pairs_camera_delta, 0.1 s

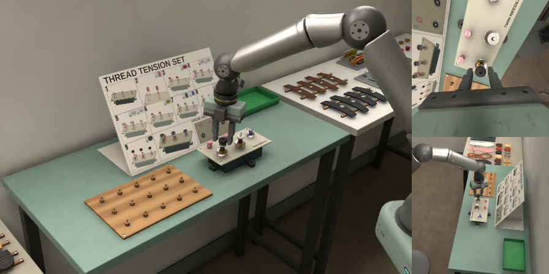R 49 4 1438, -4 86 50, 92 23 -32, 34. Base. Camera 1685, 4 -86 -50

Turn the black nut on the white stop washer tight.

position x=+0 y=+0 z=+0 rotation rx=+0.7 ry=-15.1 rz=-8.8 grip=-16 | base forward=+0 left=+0 turn_left=+0.0
